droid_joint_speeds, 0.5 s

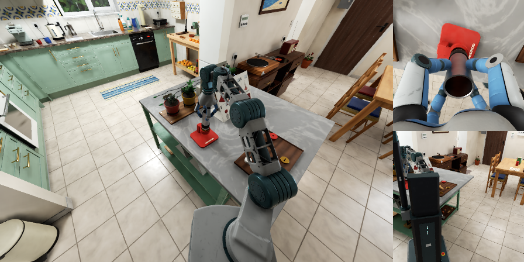R joints 24 -50 47 44 -20 89 -147, 650 172 218, 0 0 -100, -98 -22 0, 45, tips 0 -32 157, 32 0 157, 0 32 157, -31 0 157. Torso joints 581. Base. Camera 20 171 752, 67 7 -74, 10 -100 0

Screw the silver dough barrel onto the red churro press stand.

[0.09, -0.11, 0.09, -0.09, -0.02, 0.00, 0.04, 0.82, 0.000, 0.000, 0.000, 0.000, 0.000, 0.000, 0.000, 0.000, 0.000, 0.000, 0.002, 0.000, 0.000, 0.000, 0.000, 0.000]
